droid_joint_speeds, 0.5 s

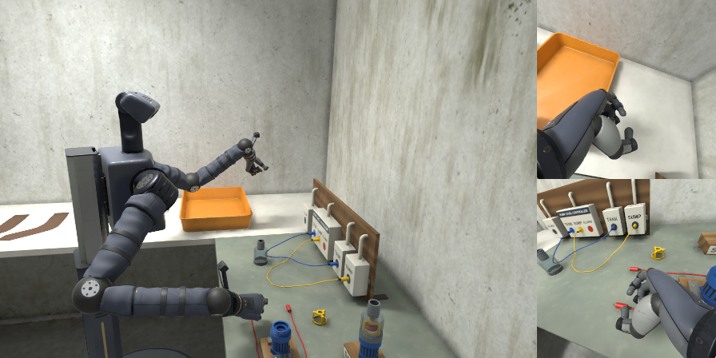R joints -52 30 42 115 98 -48 -4, 293 -411 46, 24 67 -70, 94 -35 -1, 13, tips 17 27 106, 17 66 108, 6 43 74, -10 40 66, -22 40 59. L joints 60 16 -25 77 2 -101 127, 738 274 281, 73 -20 -66, 8 -92 38, 13, tips 18 -27 107, 17 -67 108, 6 -44 74, -10 -40 66, -21 -39 60. Torso joints 686. Base. Camera -169 -1295 748, 49 83 -27, 86 -51 2

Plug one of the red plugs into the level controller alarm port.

[-0.01, -0.03, 0.02, 0.00, 0.01, -0.02, -0.06, 0.87, 0.000, 0.000, 0.000, 0.000, 0.000, 0.000, 0.000, 0.000, 0.000, 0.000, 0.000, 0.000, 0.000, 0.000, 0.000, 0.00, 0.00, 0.00, 0.00, 0.00, 0.00, 0.00, 0.86, 0.000, 0.000, 0.000, 0.000, 0.000, 0.000, 0.000, 0.000, 0.000, 0.000, 0.000, 0.000, 0.000, 0.000, 0.000, 0.000, 0.000, 0.000, 0.000]
